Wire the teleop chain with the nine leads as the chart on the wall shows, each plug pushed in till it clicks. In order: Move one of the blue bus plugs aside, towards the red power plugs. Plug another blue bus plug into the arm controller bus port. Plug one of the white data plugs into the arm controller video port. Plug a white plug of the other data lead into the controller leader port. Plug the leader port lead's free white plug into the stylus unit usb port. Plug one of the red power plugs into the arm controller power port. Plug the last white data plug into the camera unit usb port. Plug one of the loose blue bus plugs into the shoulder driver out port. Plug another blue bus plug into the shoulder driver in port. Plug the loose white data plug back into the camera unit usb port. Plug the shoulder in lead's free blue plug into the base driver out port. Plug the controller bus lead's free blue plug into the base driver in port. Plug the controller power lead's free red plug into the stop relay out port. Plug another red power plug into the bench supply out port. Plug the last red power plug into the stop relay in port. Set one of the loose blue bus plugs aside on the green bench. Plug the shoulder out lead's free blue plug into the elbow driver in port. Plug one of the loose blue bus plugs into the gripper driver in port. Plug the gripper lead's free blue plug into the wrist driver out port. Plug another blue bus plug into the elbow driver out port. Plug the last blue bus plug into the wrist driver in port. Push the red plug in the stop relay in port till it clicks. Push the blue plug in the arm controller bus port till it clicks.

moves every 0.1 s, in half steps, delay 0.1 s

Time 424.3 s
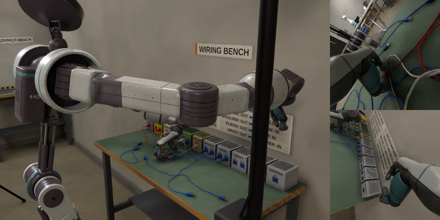C516 R619610563520598500503500600014t524534633i526583636m509555593e522557471 L496685648506596471597502526009t524463634i526421635m509446593e418601692

L503504501t500495500i501504501
hold
Lt500496500i500505500
L503506501t500497500i500505500
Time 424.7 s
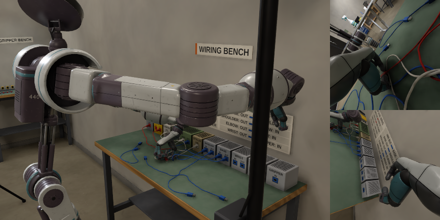C516 R619610563520598500503500600014t524534633i526583636m509555593e522557471 L496685648506596471597502526004t524459633i527424635m509446593e419601691

Li500505500
L503504501t500497500i501505501
Lt500500499i500501500
Lt501496497i501503498m500500497
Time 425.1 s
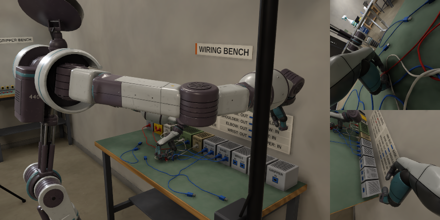C516 R619610563520598500503500600014t524534633i526583636m509555593e522557471 L496685648506596471597502526000t524457634i527428635m509446593e419601691

Lt501493496i501506496m500501496
Lt501492496i501507496m500501496
L500498500t501491497i501508497m500500496
L500492500m500500496
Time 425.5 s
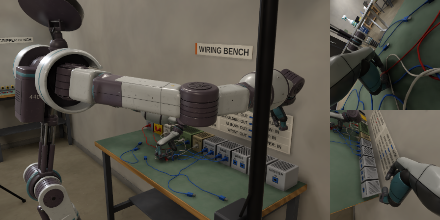C516 R619610563520598500503500600014t524534633i526583636m509555593e522557471 L497686648506596471597502526000t524456632i527429634m509447589e419601691

L500482500t501493497i501507497m500500496
L500476500t501496498i501504498m500500496
L500474500t500497499m500500496
L500474500m500500496
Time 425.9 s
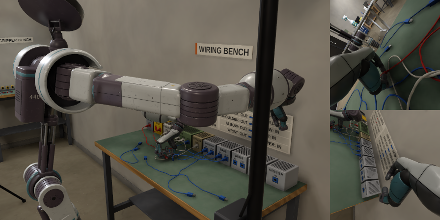C516 R619610563520598500503500600014t524534633i526583636m509555593e522557471 L496682648506596472597502526000t524456633i527429635m509446584e418600693

L501478502i500503499m500500497
L501484502m500499497
L500492500
Lt501496498i501505498m500498499
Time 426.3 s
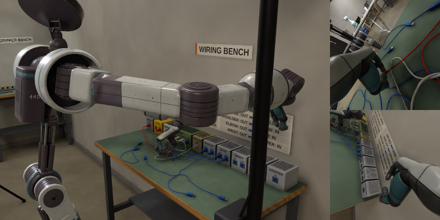C516 R619610563520598500503500600014t524534633i526583636m509555593e522557471 L497678649506596471597502526000t524456633i527429635m509446580e418598694

hold
hold
L502488513499492503500t501495498i501505498
L502476528499482503500
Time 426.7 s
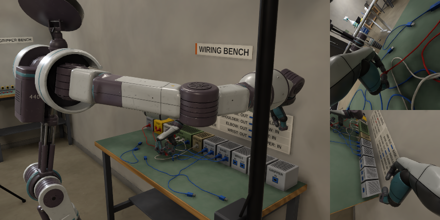C516 R619610563520598500503500600014t524534633i526583636m509555593e522557471 L497677649506596471597502526000t524456633i527429635m509444579e418598694

L503470537499464503500t501494497i501506497
L499478534498448501500i501505497
L499484534498438501500i501506497
L499486530498436501500t501492497i501507497
